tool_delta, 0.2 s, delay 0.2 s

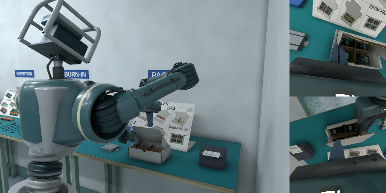R 28 286 1035, 7 99 12, -89 1 46, 0. L -72 395 1109, 38 57 73, 90 -5 -44, 2. Base. Camera 493, 0 14 99, 100 1 0

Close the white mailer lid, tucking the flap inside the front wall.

R499504502500503500500 L498499500500499500501 B500500500
